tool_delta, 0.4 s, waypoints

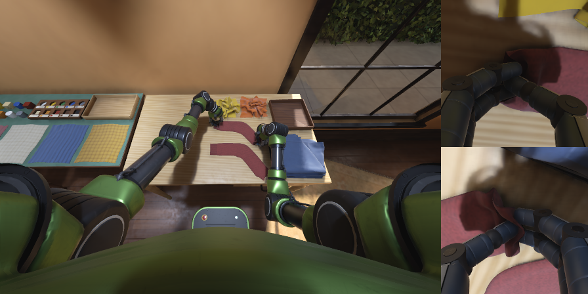R 241 808 461, 0 100 0, 42 0 -91, 0, tips 0 -5 140, 12 7 144, -12 7 144. L -30 808 606, 0 100 3, 100 0 0, 0, tips 0 -2 139, 12 -1 143, -12 -2 143. Base. Head 0 62. Camera 1625, 0 88 47, 100 0 0

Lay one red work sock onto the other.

R500499495t500519489i500482492m500482491 L500500496500500500500t500508507i500497504m500498504 B500500500
